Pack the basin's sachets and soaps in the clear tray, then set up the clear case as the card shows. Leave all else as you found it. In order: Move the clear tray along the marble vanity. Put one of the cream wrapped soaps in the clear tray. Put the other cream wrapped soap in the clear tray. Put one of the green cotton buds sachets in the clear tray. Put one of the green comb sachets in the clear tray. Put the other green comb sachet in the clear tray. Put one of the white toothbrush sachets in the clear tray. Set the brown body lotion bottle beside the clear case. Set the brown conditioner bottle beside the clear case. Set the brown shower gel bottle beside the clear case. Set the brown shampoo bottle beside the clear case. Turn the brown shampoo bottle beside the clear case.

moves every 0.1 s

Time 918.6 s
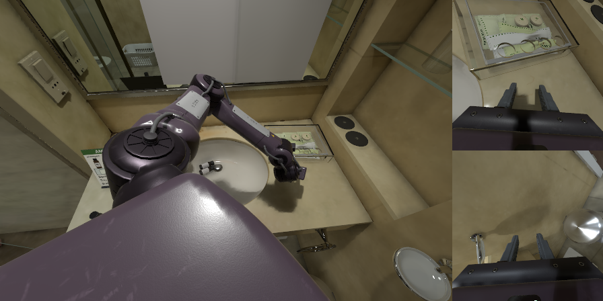C552 R591654211580558518451579464036e525597127 L573661348544576549588476459045e486570352 E557552

L466497492486488495500
L466497492487487496500
L465497492487487496500
L466496491487487496500
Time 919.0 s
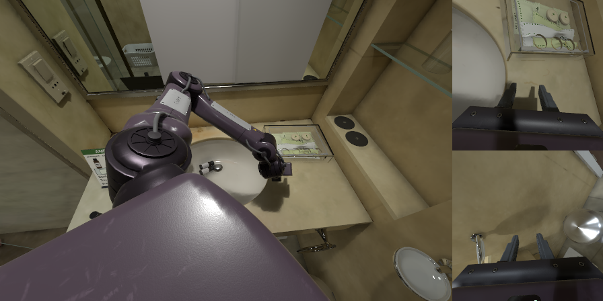C552 R591654211580558518451579464036e525597127 L558660345540582541592463483045e471569353 E557552

L466496492487487497500
L466497492487487498500
L465496492487487498500
L465496491488486498500
